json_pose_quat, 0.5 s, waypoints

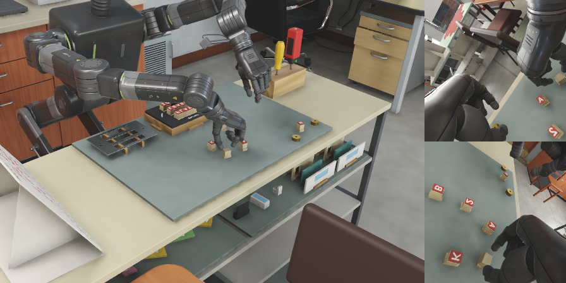R 701 0 54, 0 0 -100, 31 95 0, 13, tips 15 27 124, 15 67 125, 6 43 74, -10 40 66, -21 39 60. L 685 117 166, 6 20 -98, -96 29 0, 15, tips 15 -26 124, 15 -68 125, 6 -43 74, -10 -41 66, -22 -39 59. Base. Camera 1498 -897 793, -59 62 -52, 70 71 4
{"right": {"position": [0.701, 0.000, 0.054], "rotation": [0.001, -0.157, -0.988, -0.001], "gripper": 0.013, "thumb": [0.015, 0.027, 0.124], "index": [0.015, 0.067, 0.125], "middle": [0.006, 0.043, 0.074], "ring": [-0.010, 0.040, 0.066], "little": [-0.021, 0.039, 0.060]}, "left": {"position": [0.685, 0.117, 0.166], "rotation": [0.086, -0.594, 0.798, 0.062], "gripper": 0.015, "thumb": [0.015, -0.026, 0.124], "index": [0.015, -0.068, 0.125], "middle": [0.006, -0.043, 0.074], "ring": [-0.010, -0.041, 0.066], "little": [-0.022, -0.039, 0.059]}, "base": [0.000, 0.000, 0.000]}

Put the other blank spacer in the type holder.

{"right": {"position": [0.701, 0.001, 0.038], "rotation": [0.002, -0.157, -0.988, -0.002], "gripper": 0.004, "thumb": [0.015, 0.032, 0.124], "index": [0.016, 0.062, 0.126], "middle": [0.006, 0.044, 0.074]}, "left": {"position": [0.684, 0.116, 0.166], "index": [0.015, -0.067, 0.125], "little": [-0.021, -0.039, 0.058]}}
